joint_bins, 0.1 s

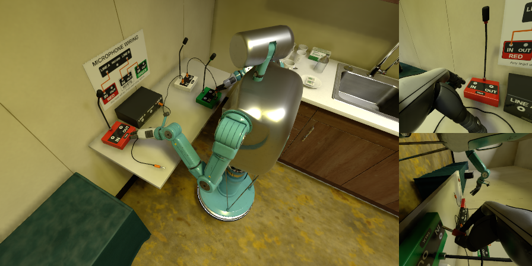R joints -39 34 32 138 94 -52 -101, 317 -280 128, 69 11 -71, 9 97 24, 4, tips 17 31 124, 16 55 126, 6 45 63. L joints 5 12 -7 130 -12 -73 73, 500 250 132, 56 -32 -76, -63 -77 -14, 96, tips 15 12 123, 21 -106 124, 4 -106 125. Torso joints 315. Base. Camera -10 675 960, 25 -55 -80, -88 -47 6

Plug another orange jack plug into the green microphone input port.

139 133 116 123 125 129 119 1 127 130 128 128 126 127 128 128 128 128 128 128 128 128 128 128 255 128 128 128 128 128 128 128 128 128 128 128 128 128
